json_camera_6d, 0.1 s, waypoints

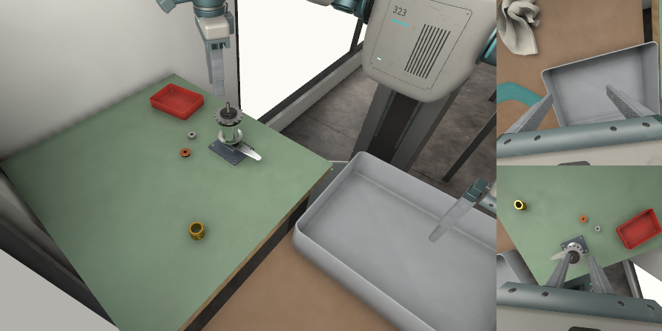R -77 -196 698, 0 66 75, -29 -72 63, 43. L 361 152 446, 1 66 76, -67 -56 49, 128. Base. Camera 1459, -1 -66 -75
{"right": {"position": [-0.077, -0.196, 0.698], "rotation": [-0.956, 0.218, -0.197, -0.294, -0.718, 0.631], "gripper": 0.043}, "left": {"position": [0.361, 0.152, 0.446], "rotation": [-0.740, 0.511, -0.437, -0.672, -0.556, 0.489], "gripper": 0.128}, "base": [0.000, 0.000, 0.000]}

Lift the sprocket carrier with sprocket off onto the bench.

{"right": {"position": [-0.050, -0.159, 0.724], "rotation": [-0.956, 0.223, -0.192, -0.295, -0.717, 0.631], "gripper": 0.043}, "left": {"position": [0.361, 0.152, 0.445], "rotation": [-0.740, 0.510, -0.438, -0.673, -0.556, 0.489], "gripper": 0.128}, "base": [0.001, 0.000, 0.000]}
